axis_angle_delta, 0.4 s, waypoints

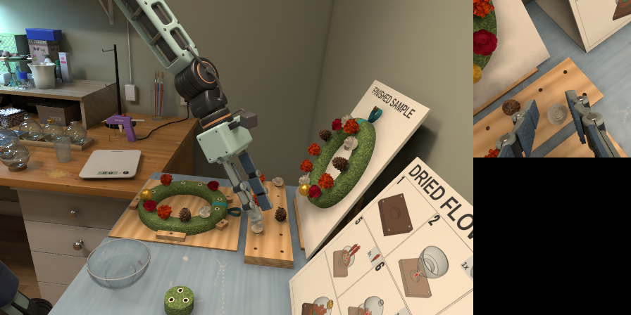R 646 -88 64, 40 -40 -83, -70 -71 0, 40. Camera 415 -603 410, 30 87 -40, 95 -29 7

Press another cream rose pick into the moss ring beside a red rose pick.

position: -0.2 0.1 -1.5; rotation: -0.06 -0.91 0.41 0.1
